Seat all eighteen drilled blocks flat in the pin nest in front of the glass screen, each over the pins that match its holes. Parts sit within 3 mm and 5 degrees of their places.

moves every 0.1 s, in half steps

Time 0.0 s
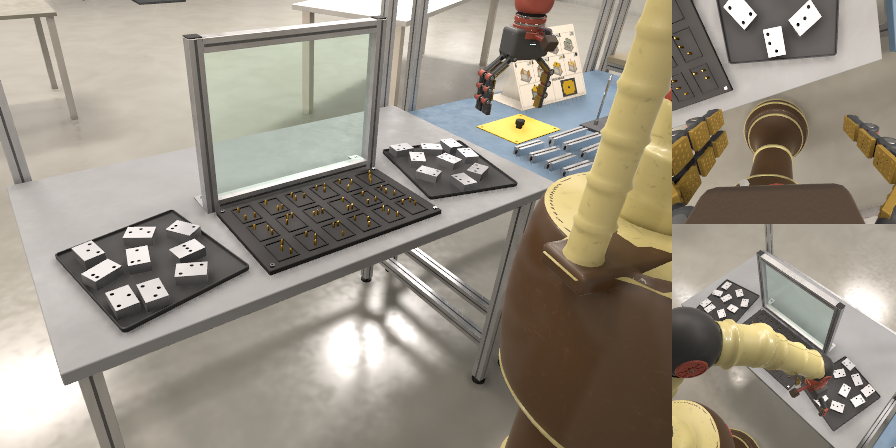C532 R602599530500600500595500531132e612452460

R501498497
R502496499 B502499500
B508498500
B517495500
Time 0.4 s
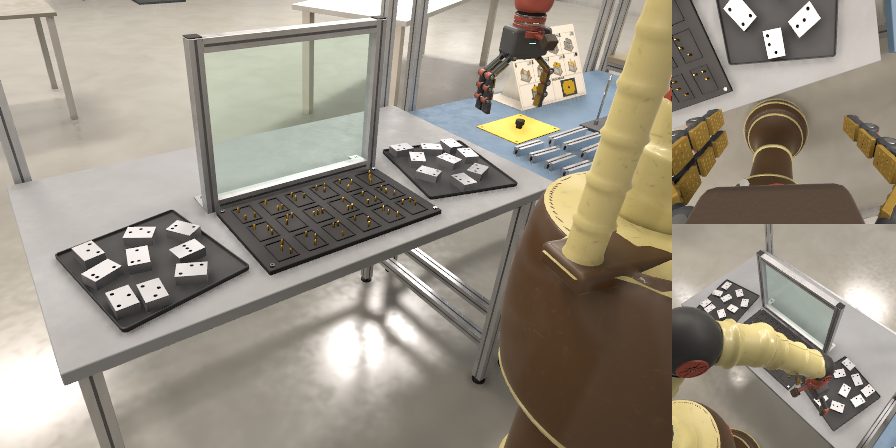C532 R602599532500600500595500531132e612453461

B525493500
B531491500
B534491500
B535490500
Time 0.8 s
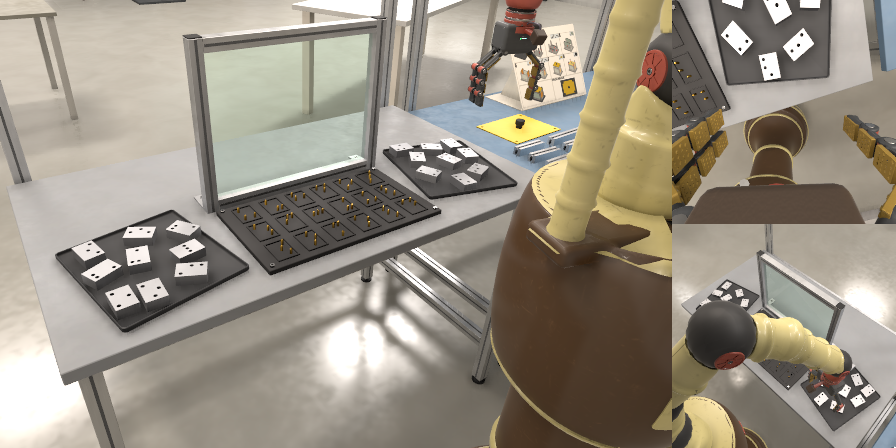C532 R601599546500600500595500531132e612453474

B534490500
B530491500
B524493500
B516496500
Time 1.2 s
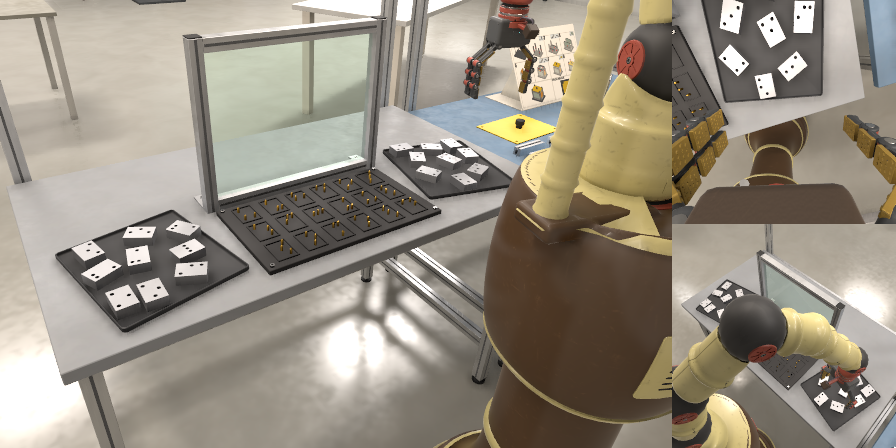C532 R602599557500600500595500531132e612452485

hold
hold
hold
hold
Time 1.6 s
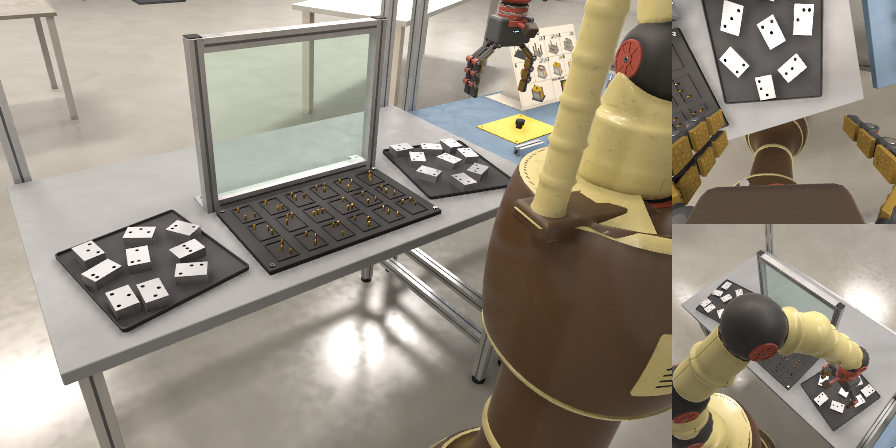C532 R601598557500600500595500531132e612452487

hold
hold
hold
hold
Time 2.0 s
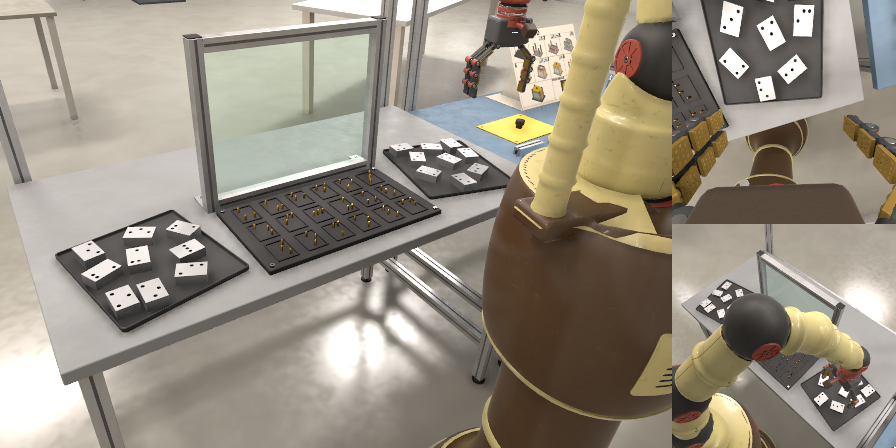C532 R601599558500600500595500531132e611453488

hold
R497516495500498500460
R491538494500496500460
R486562490500494500460
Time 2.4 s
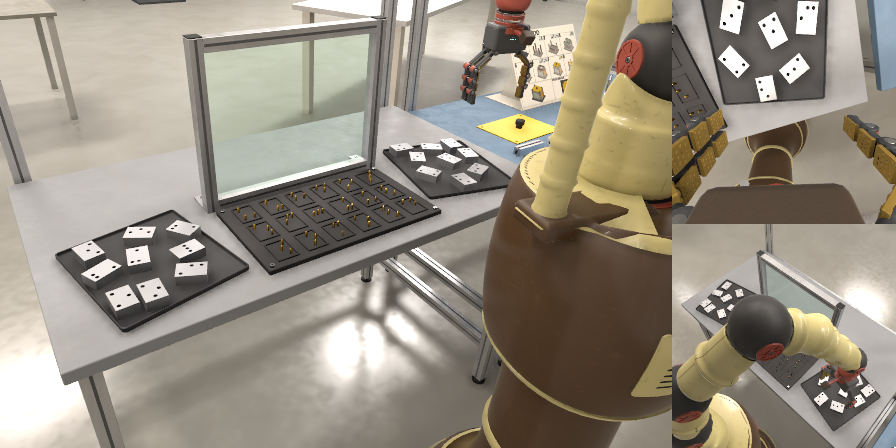C532 R600604557500600500595500532132e611454490

R482576490500494500500
R480590487500492500500
R479596485501490502460
R480600482503490501460
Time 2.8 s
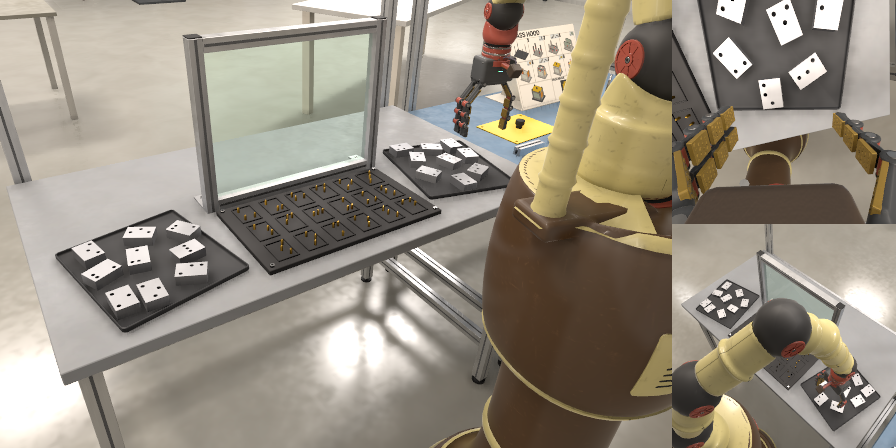C532 R596623555500600499593500538108e607464500

R478598483503492501460
R479588485503492501460
R484576486501492502460
R489554490501494502467
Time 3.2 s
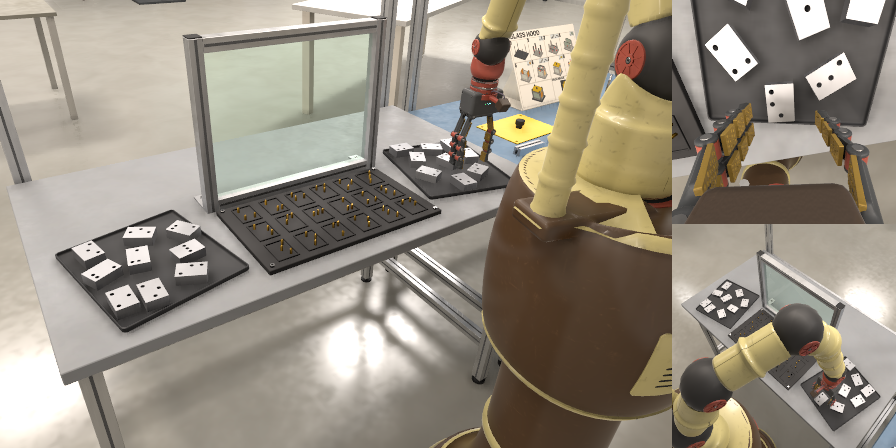C532 R592641553500600499590500543071e602475509

R493536493
R498514497
hold
hold
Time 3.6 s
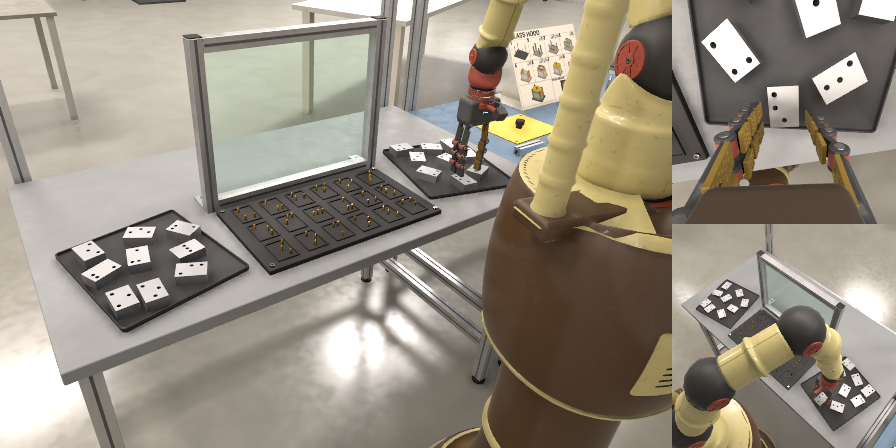C532 R591644552500600500590500543052e601479512

hold
R502498499
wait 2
R503496498
hold
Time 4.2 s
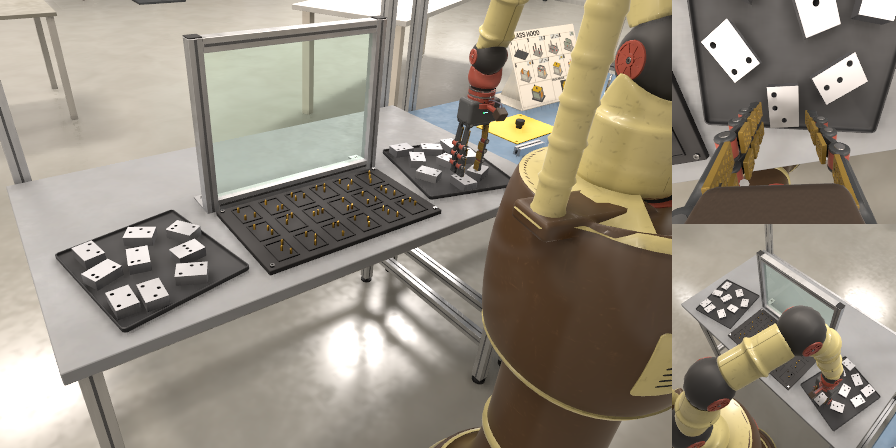C532 R591644552500600500590500543052e601479512

hold
hold
R498510504
R495524508500498500500
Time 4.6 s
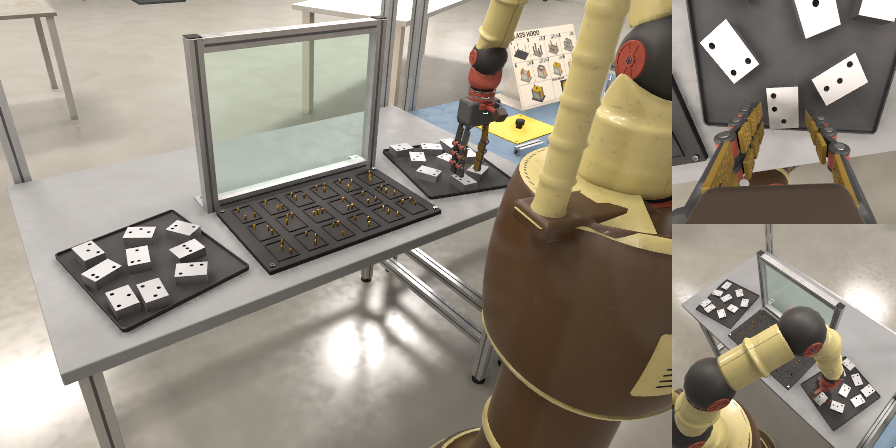C532 R591646553500600500590500543052e601480512

R496530505
R499526503500500500479
R502520499
R503514498
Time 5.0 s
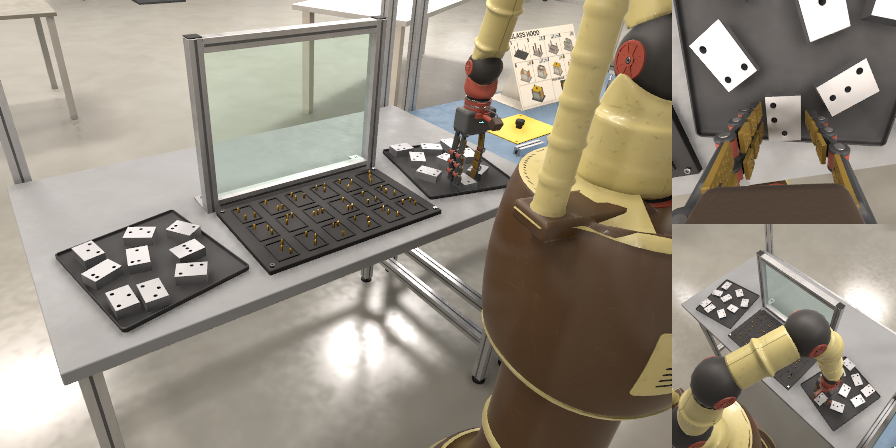C532 R590652554500600500590500544052e600485516

R502508496
R502504496
hold
hold
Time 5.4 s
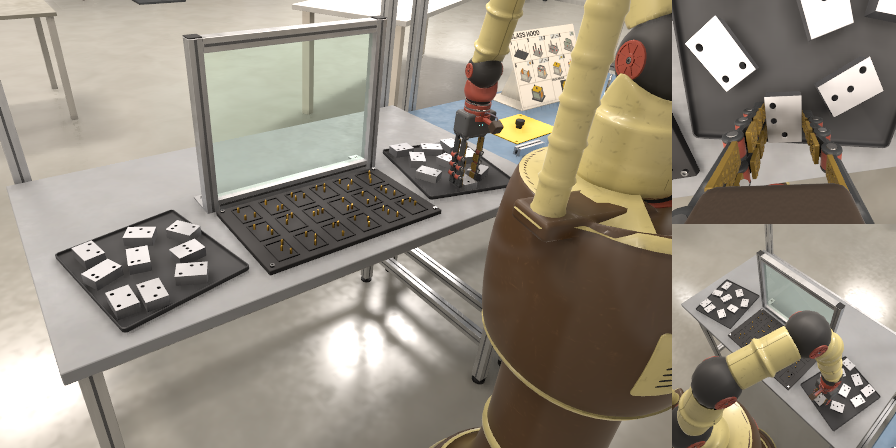C532 R590653553500600500590500544041e599486516

hold
hold
hold
hold
R502492499
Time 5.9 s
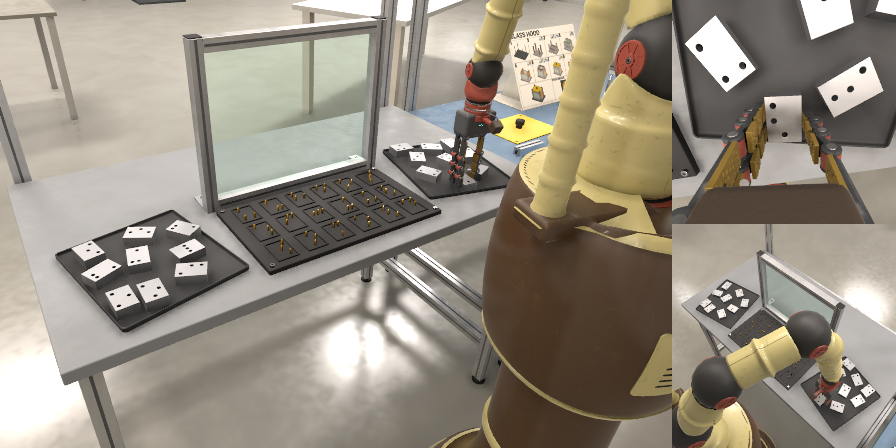C532 R590653554500600500590500544041e600486516

R502486499
R502474499
R501466497
R502460499
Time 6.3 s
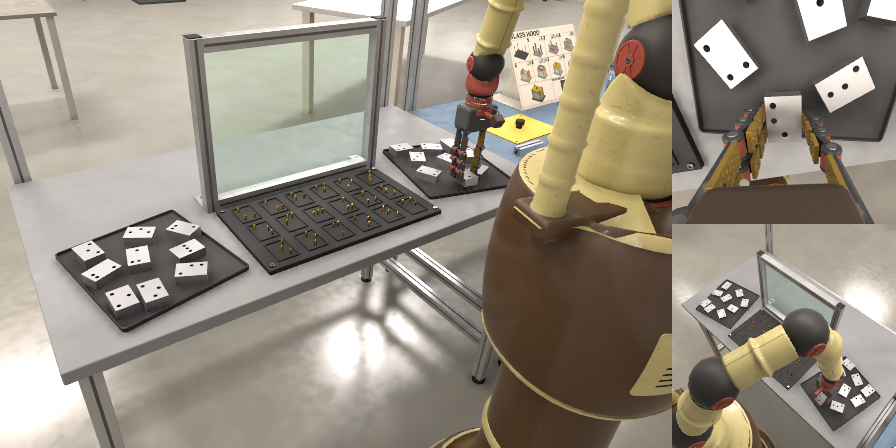C532 R590649554500600500590500544041e600483514

R502462499
R502474499
hold
hold
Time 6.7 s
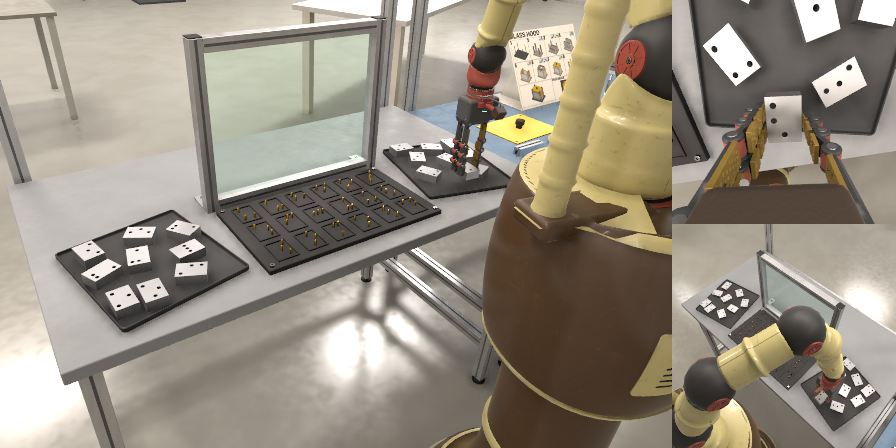C532 R590644554500600500590500544041e600479512

hold
R487482494500498500500
R467470488500496500500
R438470479500494500500
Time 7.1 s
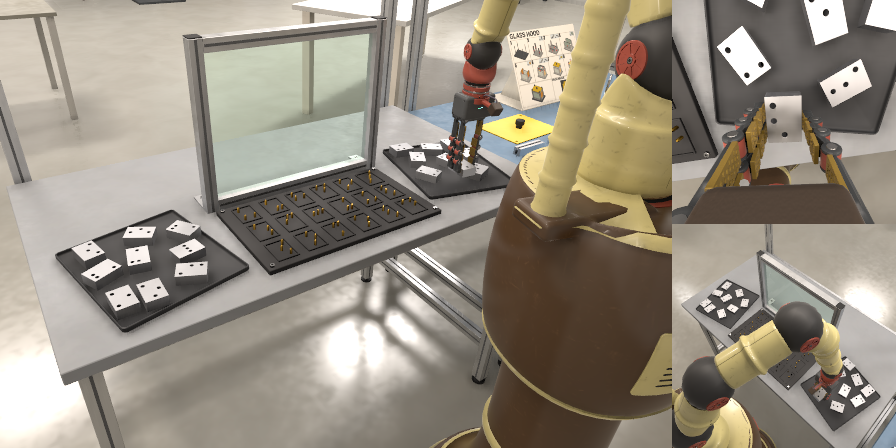C532 R586641552500600500589500545041e599477510

R412480472500492500500
R392490466500492500500
R384494464498492501500
R383498462498492501500
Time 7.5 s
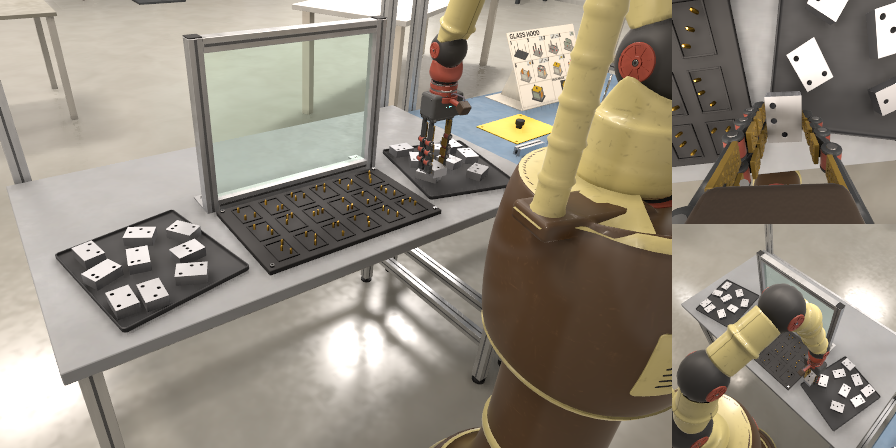C532 R564640545501600499586499550041e586476505

R384498464499490503500
R396498465499492503500
R414500471498494504500
R441506480
